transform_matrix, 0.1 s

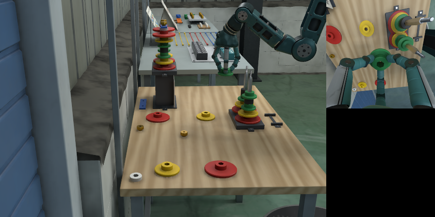R 452 -14 253, 0 1 -100, -91 42 1, 34, tips 0 -26 152, 21 12 152, -22 13 152. Base. Camera 313 1556 650, 24 -91 -35, -97 -25 -1
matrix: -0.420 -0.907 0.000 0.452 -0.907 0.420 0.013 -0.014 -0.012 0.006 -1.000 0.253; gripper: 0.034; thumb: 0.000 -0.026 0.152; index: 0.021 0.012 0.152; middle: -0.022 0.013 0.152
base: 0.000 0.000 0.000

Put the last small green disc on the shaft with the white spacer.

matrix: -0.520 -0.854 -0.010 0.419 -0.854 0.520 0.008 -0.065 -0.001 0.013 -1.000 0.273; gripper: 0.019; thumb: 0.000 -0.014 0.148; index: 0.005 0.003 0.145; middle: -0.007 0.004 0.145
